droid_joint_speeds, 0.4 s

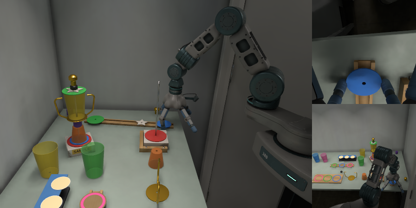R joints 77 -31 32 115 0 33 -71, 344 -419 20, 0 0 -100, 91 42 0, 160, tips 0 -126 136, 131 0 131, 0 61 159, -61 0 159. Torso joints 586. Base. Camera 746 456 553, -31 -86 -41, -95 31 5

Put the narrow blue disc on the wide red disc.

[-0.01, 0.01, -0.23, 0.01, 0.00, 0.22, 0.00, 0.04, 0.000, 0.000, 0.000, 0.000, 0.000, 0.000, 0.000, 0.000, 0.000, 0.000, 0.000, 0.000, 0.000, 0.000, 0.000, 0.000]
